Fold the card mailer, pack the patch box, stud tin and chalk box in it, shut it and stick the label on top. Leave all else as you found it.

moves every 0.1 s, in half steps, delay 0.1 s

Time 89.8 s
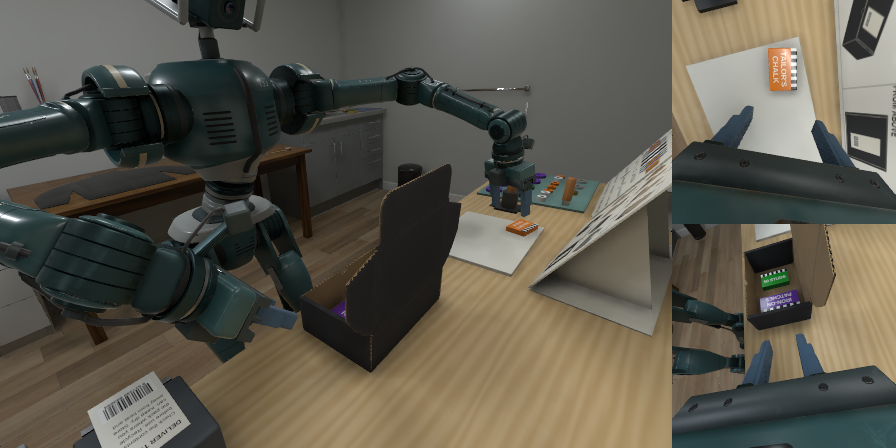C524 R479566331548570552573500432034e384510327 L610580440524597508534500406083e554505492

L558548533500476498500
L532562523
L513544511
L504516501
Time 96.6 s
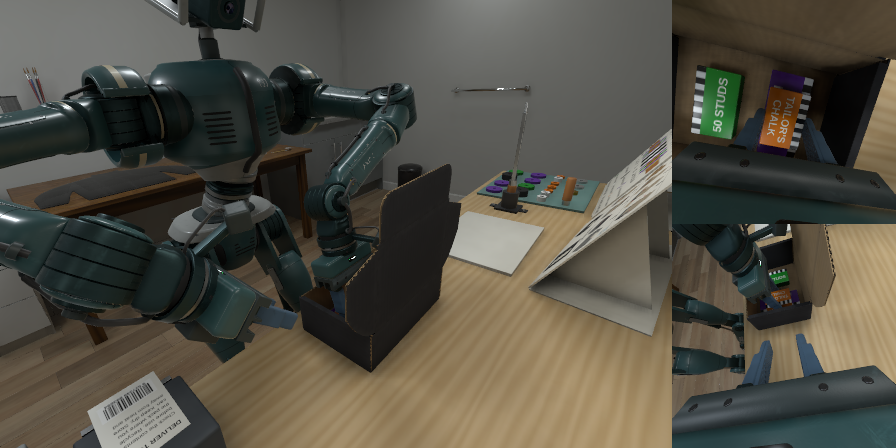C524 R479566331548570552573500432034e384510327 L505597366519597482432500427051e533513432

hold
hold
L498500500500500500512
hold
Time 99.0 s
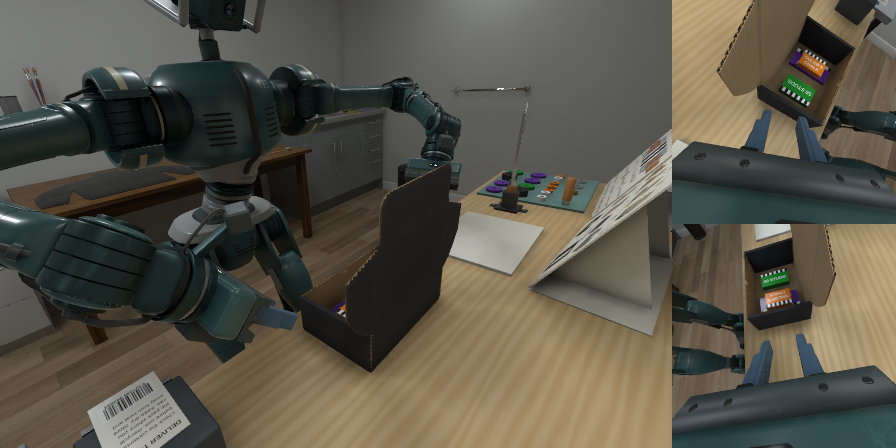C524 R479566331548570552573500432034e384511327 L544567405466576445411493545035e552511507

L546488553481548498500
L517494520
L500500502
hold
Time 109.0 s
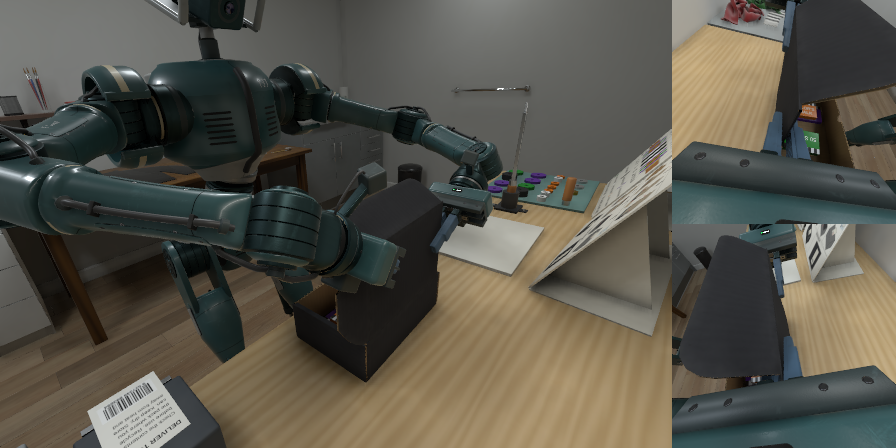C524 R517559345555558560574500432003e415515327 L537566370438550440430500572007e551529475

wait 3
R503500505502502500527
hold
hold
L495500497500500500500
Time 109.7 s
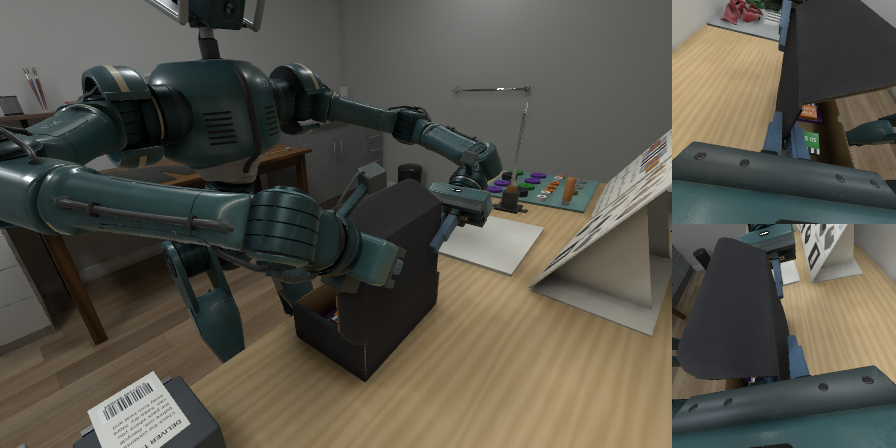C524 R518558346556558560573500432018e415515327 L536566370438550440430500572007e551529475

hold
hold
R489496490497498503515
R469480466492498508500e480466495
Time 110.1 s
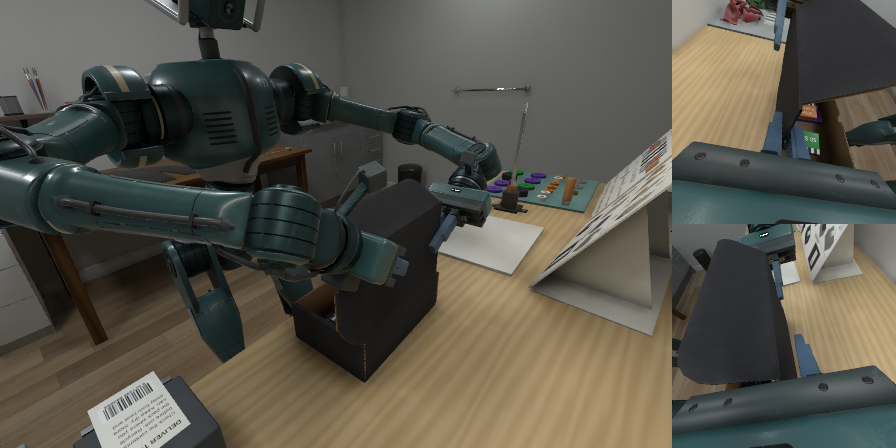C524 R517558346556558560573500432030e415515327 L536566370438550440430500572007e551529476

R454466445486500512500
R448462439485500514500
R454464437485500514510
R462470439483500516500
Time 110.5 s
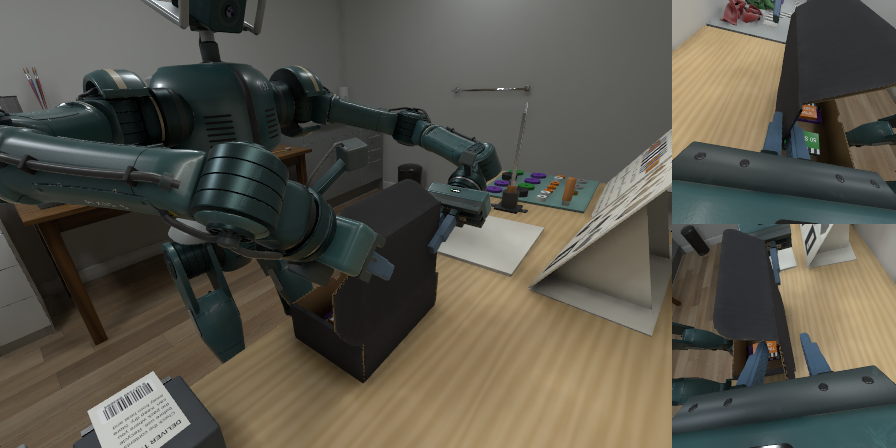C524 R508552334550568554573500432049e410508326 L536566370438550440430500572007e551530475

R487482439481500517500
R522494439478500520500e567468514
R539512447480500519500
R533528467483500516500
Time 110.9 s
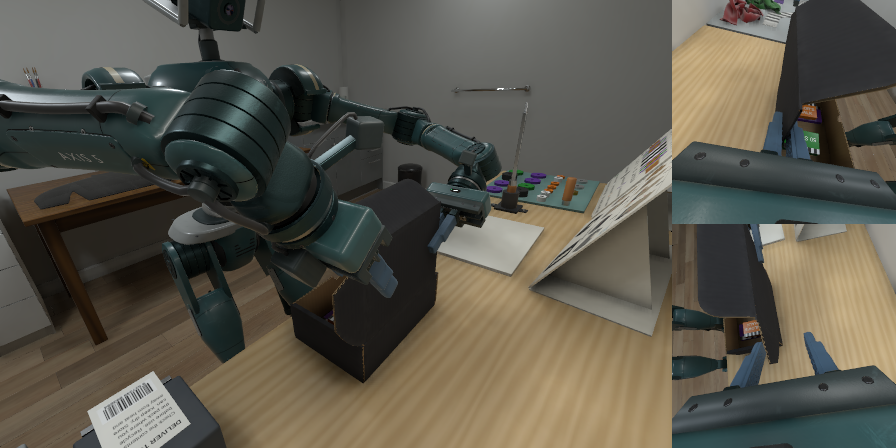C524 R508548321540581543573500432055e415501327 L536565370438550440430500572007e551529475

R520550483486500512500
R511558495490500509500
R501562506491500506500
R494558510493500504500
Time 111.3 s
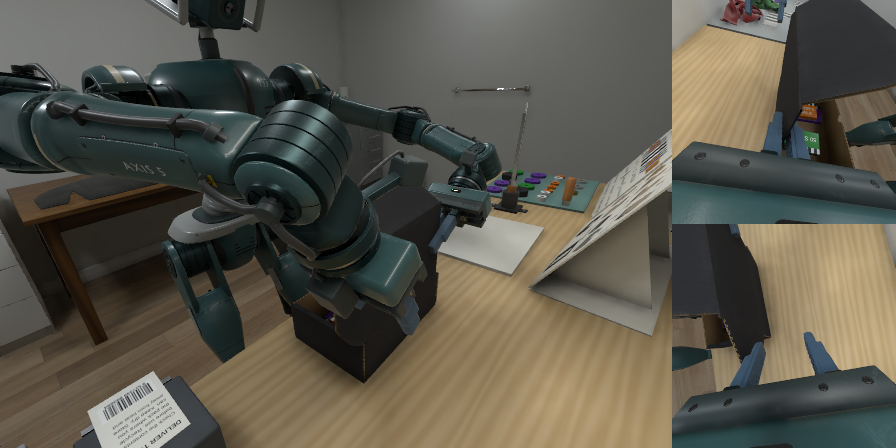C524 R511559318533587536573501432055e426503331 L536566370438550440430500572007e551529475

R482540519498500500500e477502491
R466518531505502497500e451496483
R463504544512502489500
R475500558519500483500
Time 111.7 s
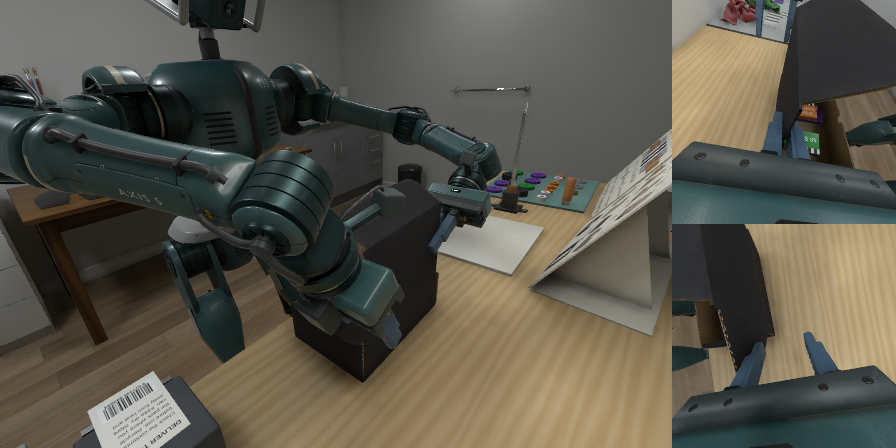C524 R507566323534587536573500432054e421504329 L536566370438550440431500572007e551529475

R493500565523498478496
R517500570527498477500
R537498565531500474478e498540500
R548498554532500472500e507546504
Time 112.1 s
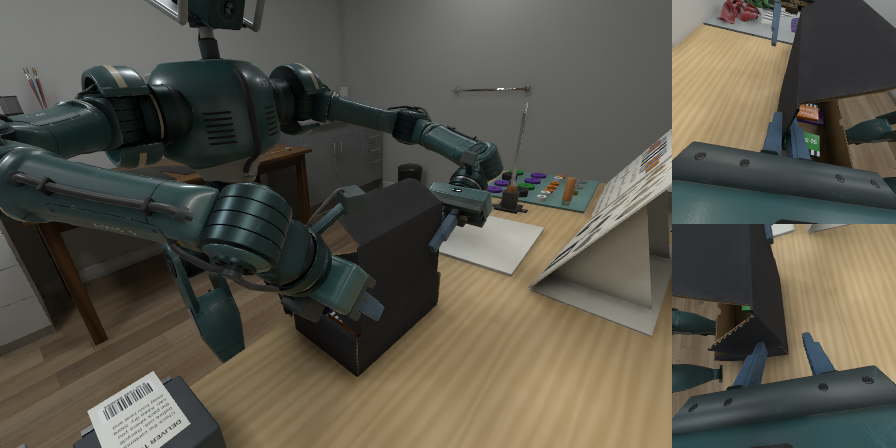C524 R506566336546573550573500432046e410510326 L536566370437550441431500573008e551529475

R551498541530498472480e523558509
R546498530527492477500e532566515
R531498517519492483476
R515502509508496492500
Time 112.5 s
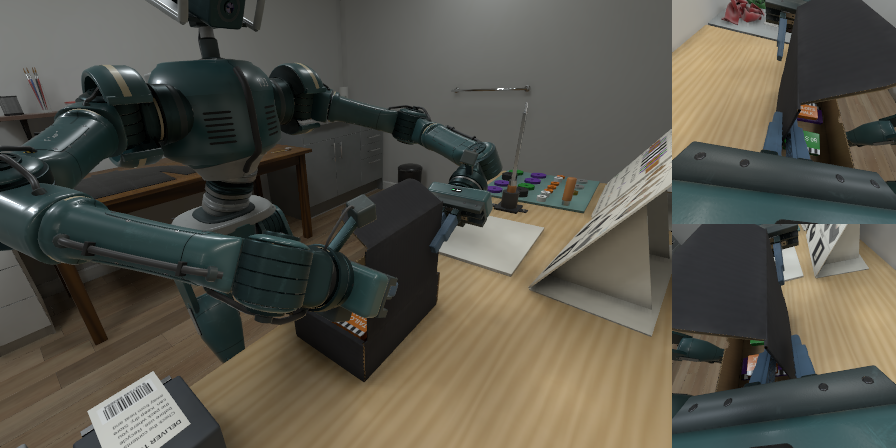C524 R515566344555553565576500435018e414521328 L536566370438550439430500571007e551529476

hold
hold
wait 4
L490500502503494495515
L487500507508486492530
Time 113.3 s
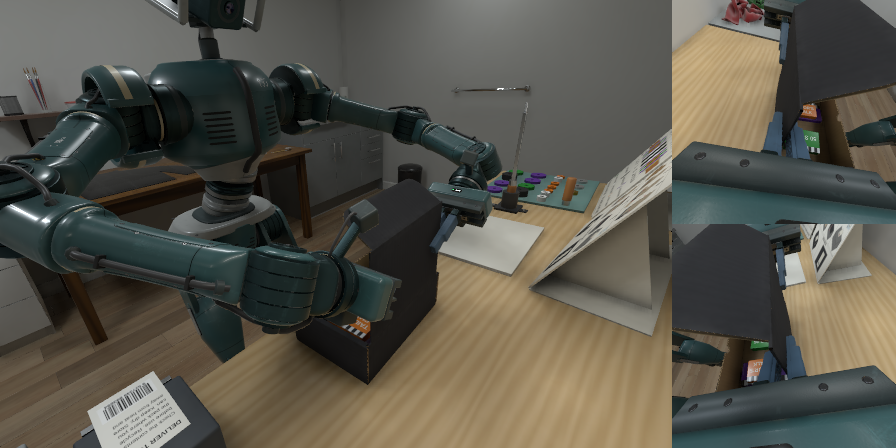C524 R516566344555550566577500436009e415524329 L536566370438550439430500571007e551529476

L492500518514488488500
L505500530517496486529
L518500539519500483500
L527496543520500481518
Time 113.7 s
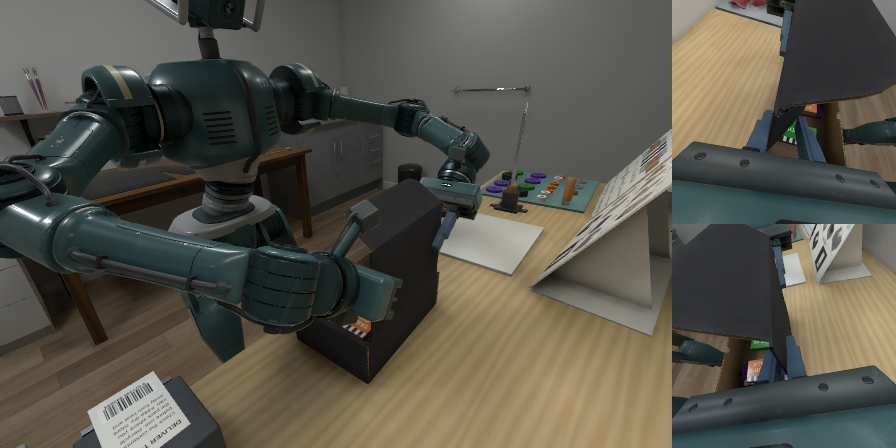C524 R516566344555550566577500436009e416524329 L535566374447560440425500566037e553524481

L538482536525500477500e508442500
L545462524531500474500e505434480
Re500498500 L536432512532500472500e500426467
L522408505533500473500e495418456
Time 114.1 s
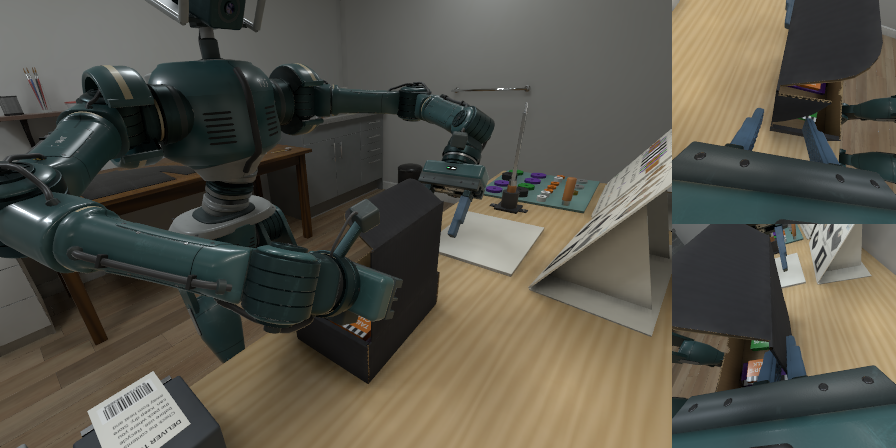C524 R516566344556550566577500436009e416524329 L543562381459578453425500566055e554513481

L513396503533500473500e488414451
L506398499531500474500e480416445
L484428475531500476500
L459462448532500478500
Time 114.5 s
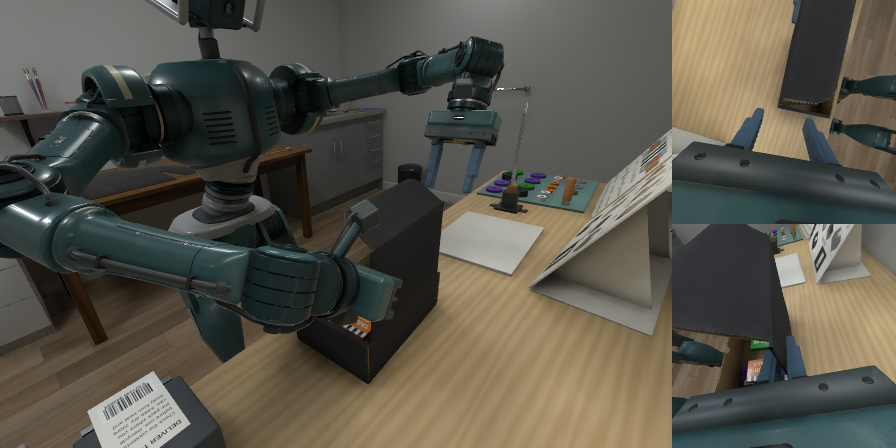C524 R516566344556550566577500436009e416524329 L546541382476593473425500566055e552495471

L442486430532502480500
L437494427528502481497
L442508440523500486500
R498498499500500500513 L453522460518500491500
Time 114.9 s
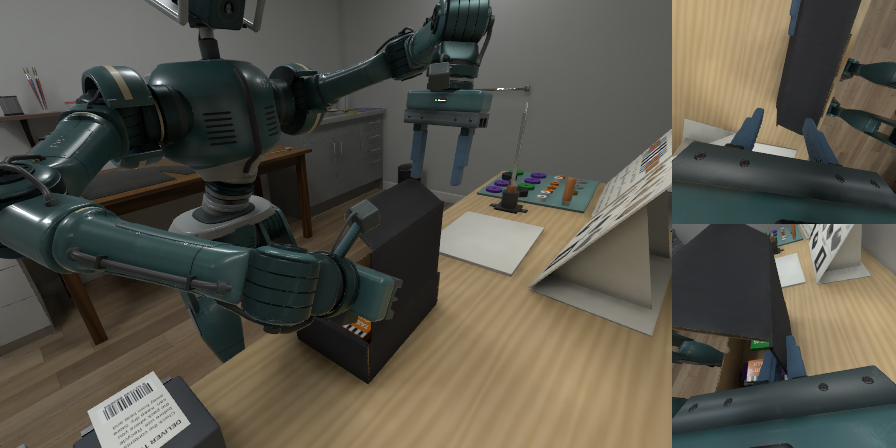C524 R516566344556550566577500436009e416524329 L537536370489599493425496566055e540487446

R492500494497502503500 L467538481512500497500e472512460
R485500489491504506523 L477550499506500501500e495514489
R476502487486504512500 L483556508
R472500488485502514517 L488552509
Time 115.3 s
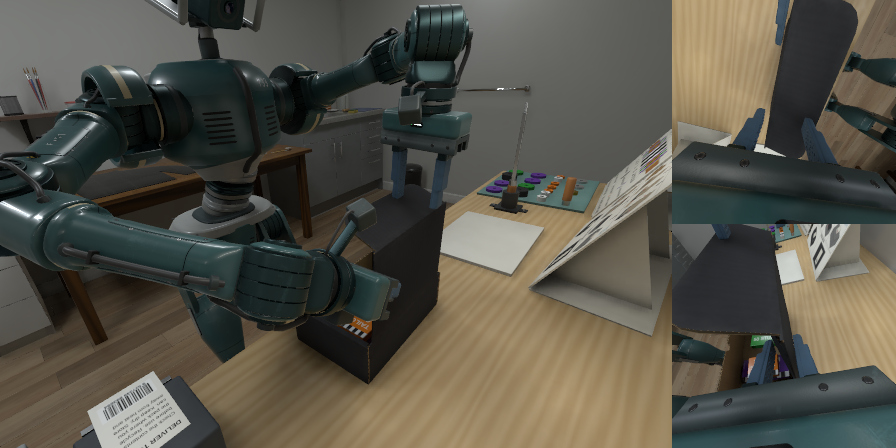C524 R514566343555553564576500435031e414522328 L528543364494600506425492566052e533489436

R469500481483500514500 L493532506
R464500472481500517494
R465500457480500519500
R464498445480500517500
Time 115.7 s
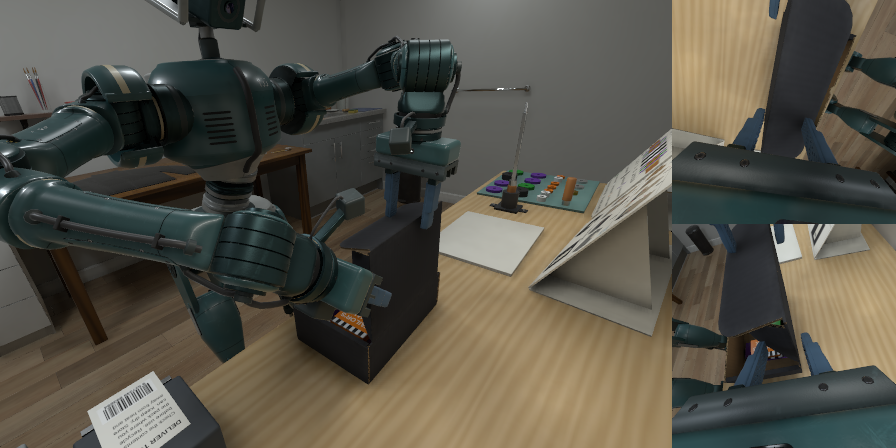C524 R508566339549567556575500434043e409516326 L526550365494600506425491566053e535492437

R447496443490500509500e470480495
R428492448500500500500e441494496
R416490451507500494500e429502497
R419492454509498494500e438502499
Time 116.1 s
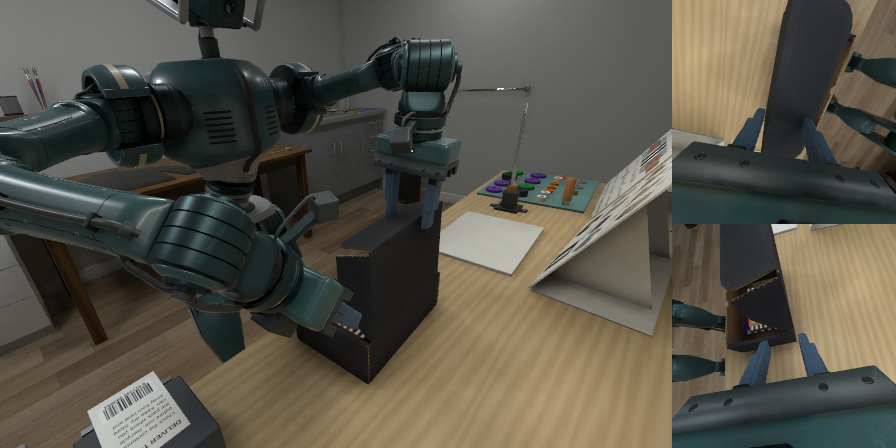C524 R498565329544575550575500434040e403512326 L526550365494600506425491566053e535492437

R450494471 Le498500500
hold
R500498500500500500500
hold
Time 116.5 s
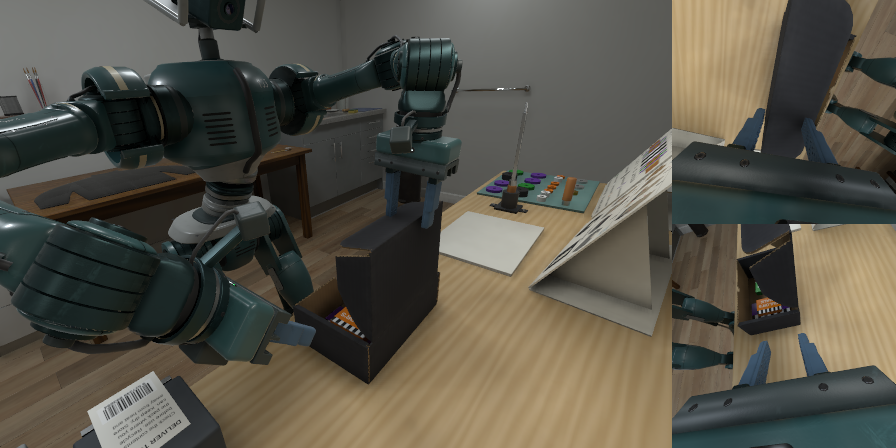C524 R485563321546571553575500434040e394511325 L526550365494600506425492566053e535492437

hold
hold
L485516514501500504495
L468534530503500505500
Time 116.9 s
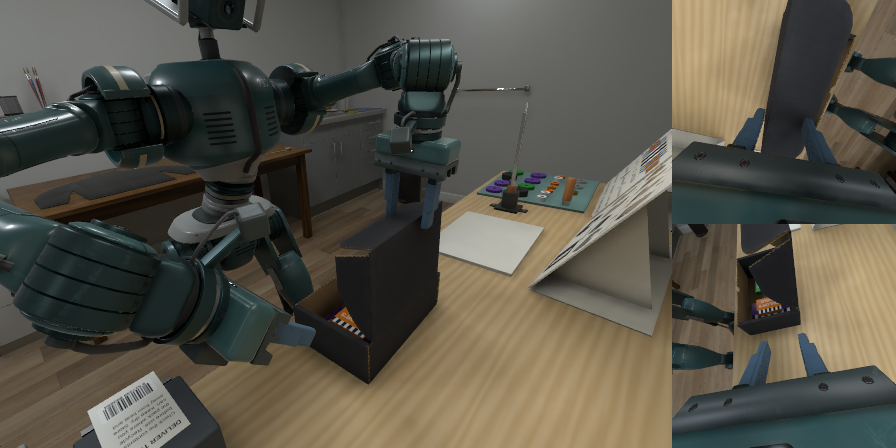C524 R485563321546571553575500434040e394512325 L526550365494600506425491566053e535492437

L462542538
L463542536499500496503
L467544533491500488500
L468544528485500481500
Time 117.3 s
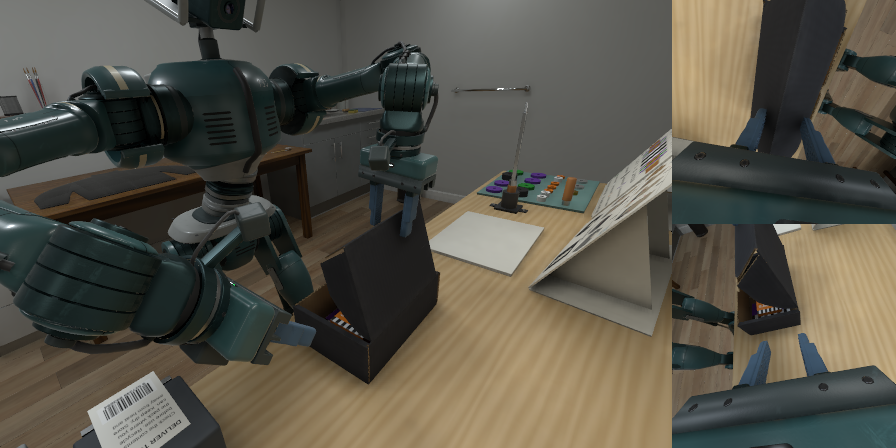C524 R485563321546571553575500434040e394512325 L519557372493600506425490565048e539494442

L475542523480500476500e509482520
L480538517479500474500
L483536516477500473500
L485532514477500475500
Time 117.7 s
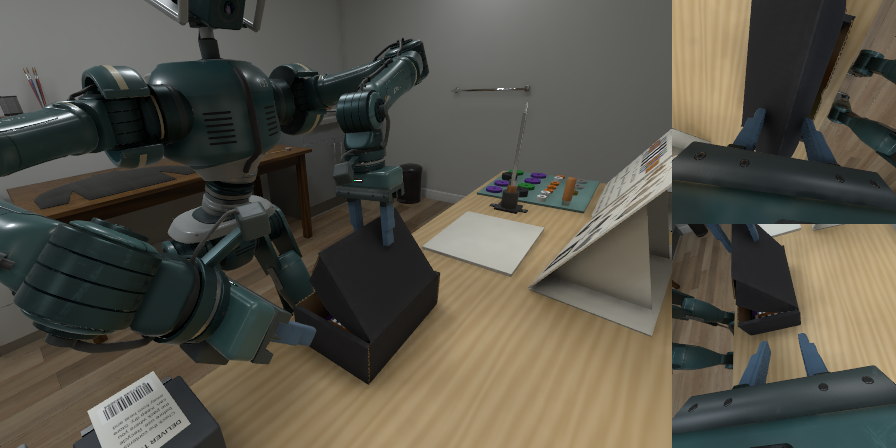C524 R485563321546571553575500434040e394512325 L513565377509599492425512565052e541491446

L492520508486500485500
L497508503
hold
hold
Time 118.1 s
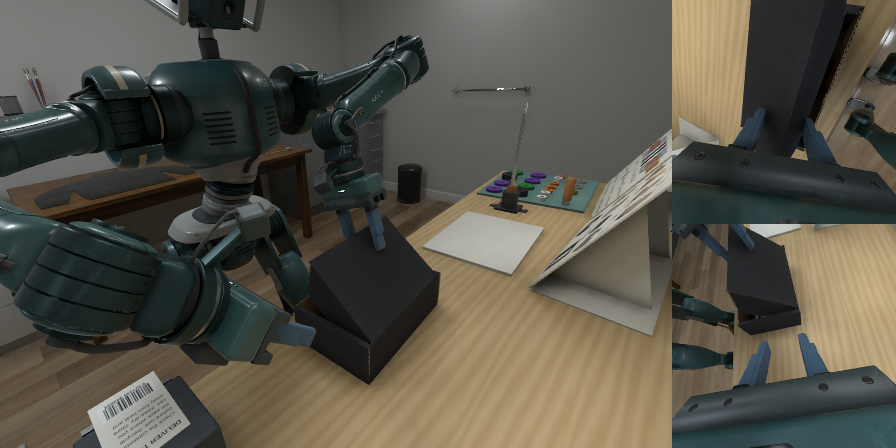C524 R485563321546571553575500434040e394512325 L511570379521596481427528563052e541490446

L497516505493500489500
L492532510483502480500
L490540511482502478500
L492538508486500483500
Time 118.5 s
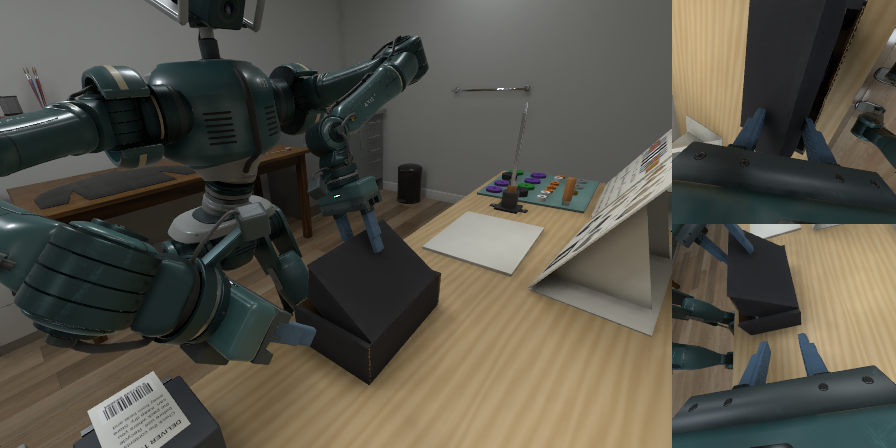C524 R485563321546571553575500434040e394512325 L510573380528593475430537561052e540490445

L495526505491500490500
hold
hold
hold
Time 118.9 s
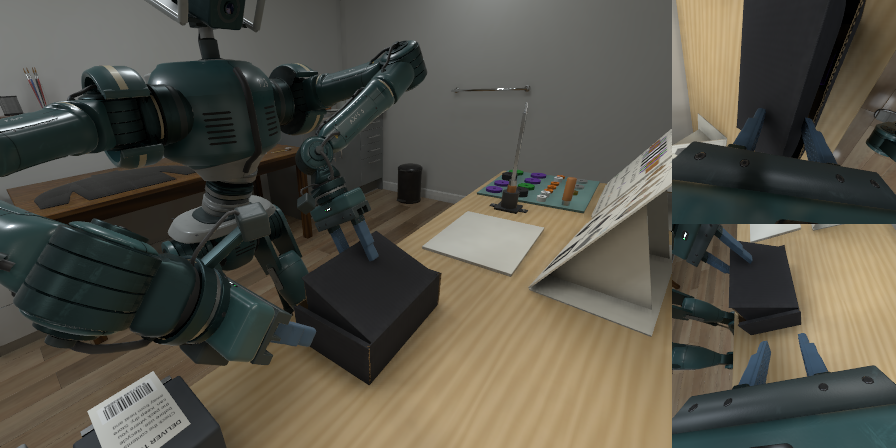C524 R485563321546571553575500434040e394512325 L508578382536588469434548558052e539493442

R465512500481506497500 L492504508509500510511
R433522502464514494500 L483508516517500520500e504498507
R414524502457516492500 L481512517520500524500
R416522502457516492500 L486516512520500524500
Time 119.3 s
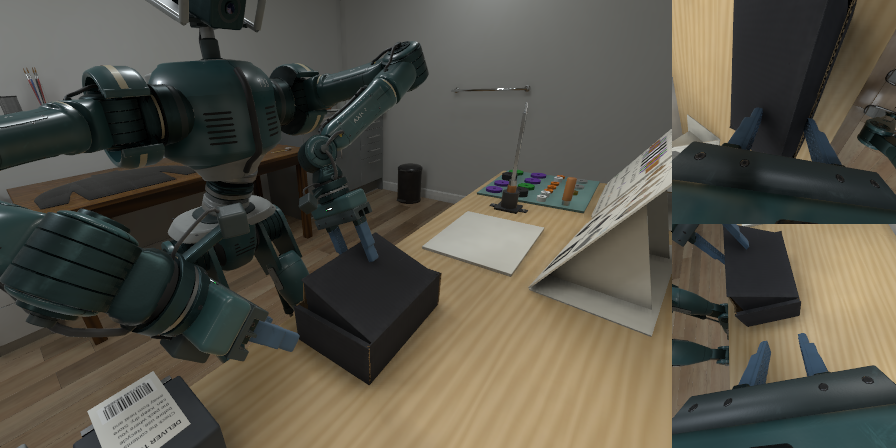C524 R478566321550576541572490431040e382510327 L507579383529592474431539561063e540493443

R418524502457516492500 L492522508520500524500
R418522503457514492500 L496524507520500522500
R417522504457514494500 L497522505517500519500
R416520502457516494500 L499520502514500515500
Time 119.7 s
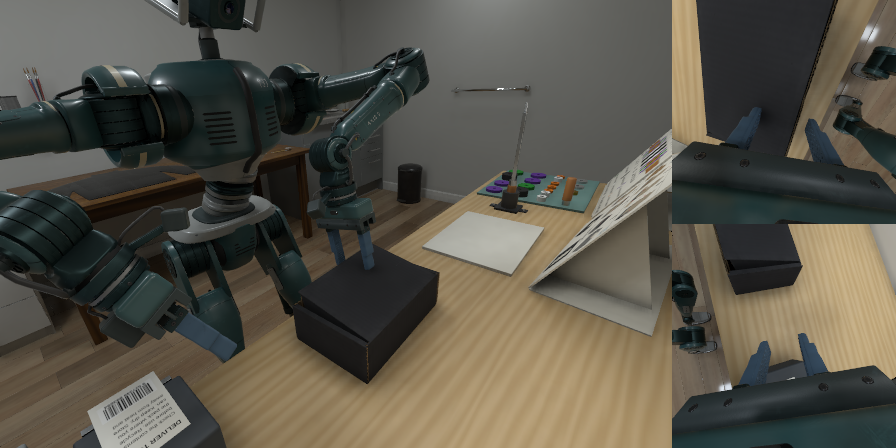C524 R462570322557581513563466430040e358510337 L505582385515598486427520565063e542497444

R418518500455516492500 L500518502511500510500
R416518500455516492500 L500508502506500507500
R418516502457514494500e432500583 L504482501501500506500e503504503
R422512501459514493500e439510587 L509456504499500504500e509476520
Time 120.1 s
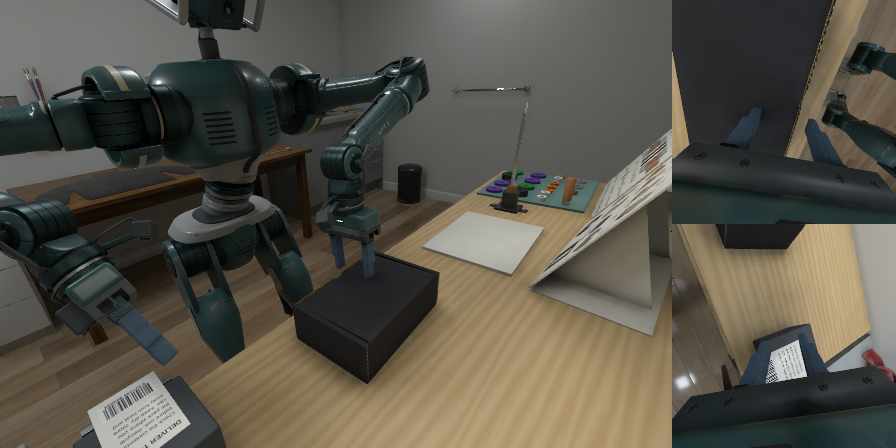C524 R441574322561575475552439440040e339509353 L504585386505600496425506566063e542500444

R419510499457514494500e441528603 L531450517490500511500e529474561
R416512502457514494500 L557460529480500519500e548490606
R447506503470510495500 L575468539474500527500
R482504502 L582472542472502529500
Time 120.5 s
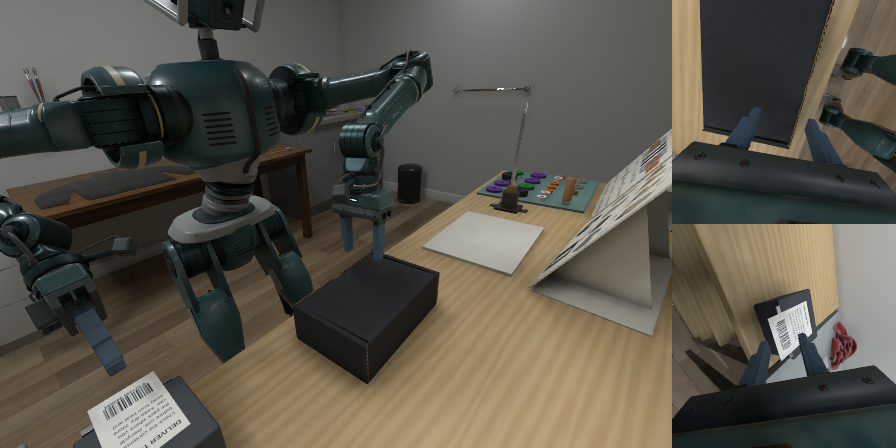C524 R424577323560561448543421457040e326515376 L511576389496599489425504566063e548497457

L584474541472502529500
L583472544472502529500
L583470544472502529500
L580470542474502527500
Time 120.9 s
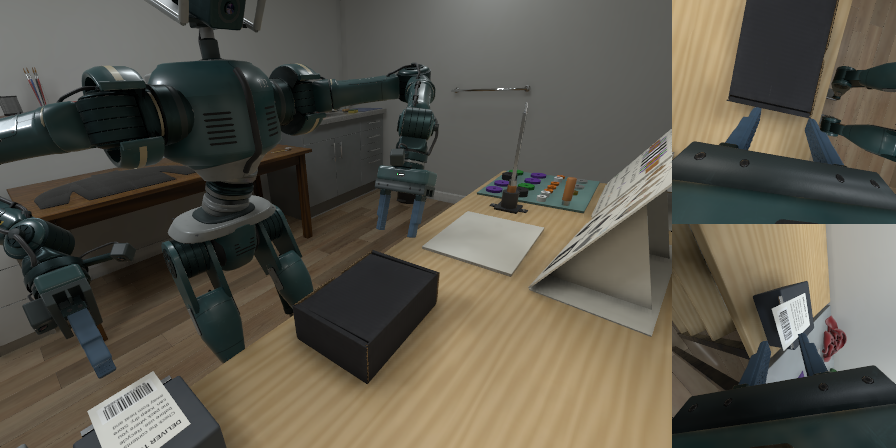C524 R422578324560557444542418461040e325518381 L529570398474591468425502566063e555504488

L554480528482500519500
L521492511e495502522
L502500500e500494500
hold
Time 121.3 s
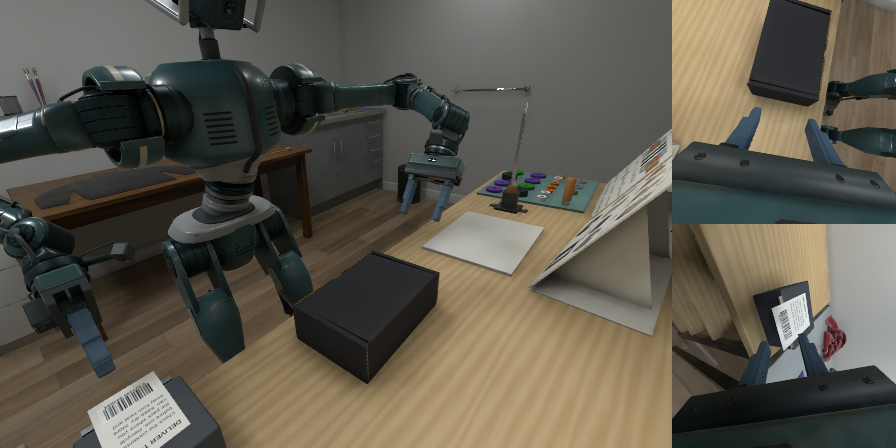C524 R422578324560557444542418461040e325518381 L541566404462582457425500566063e553508502

hold
R511506495
R521516487
R526522481 L500500500
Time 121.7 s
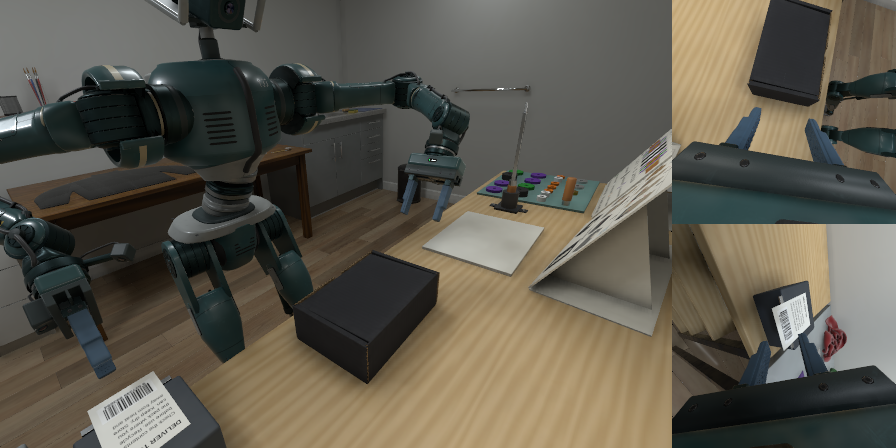C524 R422578323560557444542418460040e325519380 L541566404462582457425500566063e553508501

R526520481e518512456
R522516482498500500500e522502454
R520516483e524488447
R514510488e521484458
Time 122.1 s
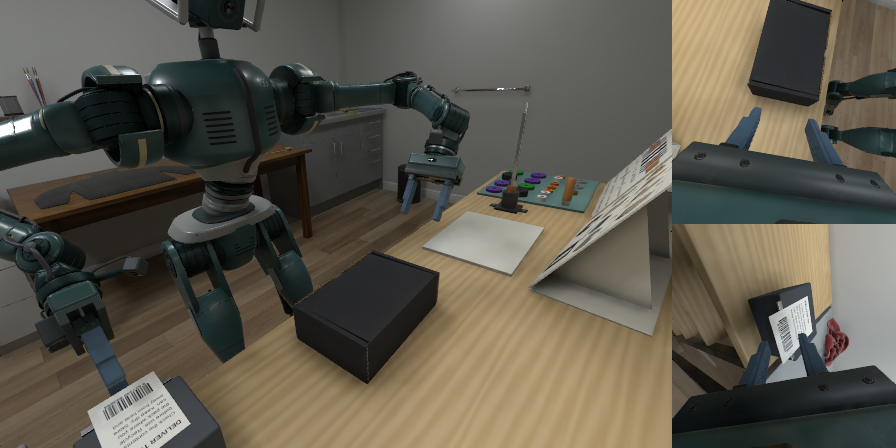C524 R428583319560557444542418461040e329522370 L541565404463582457425500566063e553507501

Re510490481
hold
R500500500500500500460
hold
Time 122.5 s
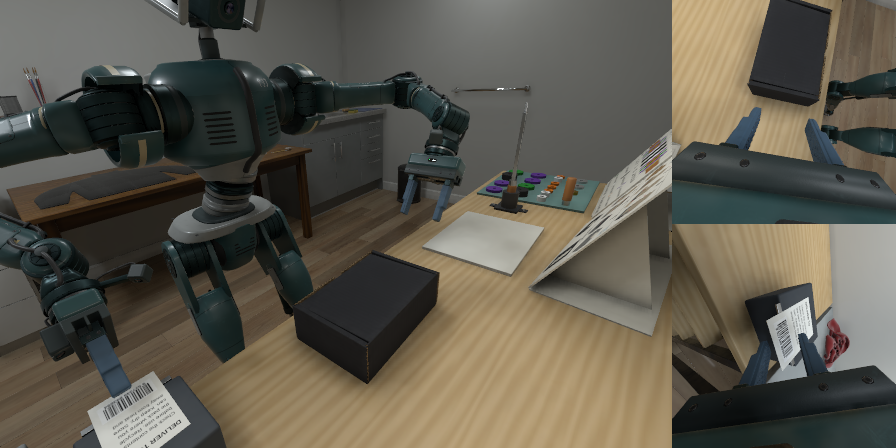C524 R430584318560557444542418461040e332519365 L541566404463582457425500566063e553508501

hold
hold
hold
hold
